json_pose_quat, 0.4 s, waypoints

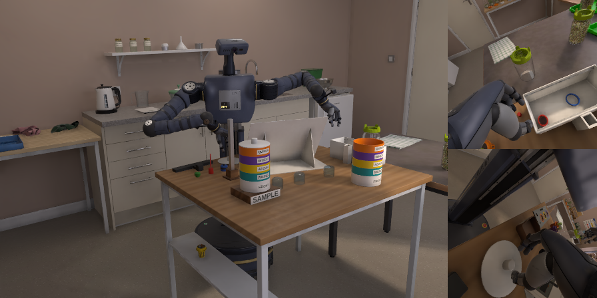R 231 -26 75, 18 25 -95, -80 59 0, 41, tips 15 19 124, 24 75 126, 6 75 125, -10 40 67, -21 39 60. L 168 592 183, 33 8 -94, 58 -80 14, 19, tips 15 -23 124, 15 -71 125, 6 -43 75, -10 -40 66, -21 -39 60. Base. Camera 2340 30 654, -96 -3 -26, -2 100 -4
{"right": {"position": [0.231, -0.026, 0.075], "rotation": [0.141, -0.445, 0.882, 0.073], "gripper": 0.041, "thumb": [0.015, 0.019, 0.124], "index": [0.024, 0.075, 0.126], "middle": [0.006, 0.075, 0.125], "ring": [-0.010, 0.040, 0.067], "little": [-0.021, 0.039, 0.060]}, "left": {"position": [0.168, 0.592, 0.183], "rotation": [0.015, 0.933, 0.316, 0.172], "gripper": 0.019, "thumb": [0.015, -0.023, 0.124], "index": [0.015, -0.071, 0.125], "middle": [0.006, -0.043, 0.075], "ring": [-0.010, -0.040, 0.066], "little": [-0.021, -0.039, 0.060]}, "base": [0.000, 0.000, 0.000]}

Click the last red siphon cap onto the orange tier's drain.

{"right": {"position": [0.232, -0.024, 0.070], "index": [0.023, 0.075, 0.126], "little": [-0.021, 0.039, 0.059]}, "left": {"position": [0.091, 0.595, 0.062], "rotation": [-0.045, 0.946, 0.283, 0.150], "thumb": [0.015, -0.022, 0.124], "ring": [-0.011, -0.040, 0.066], "little": [-0.021, -0.039, 0.059]}}
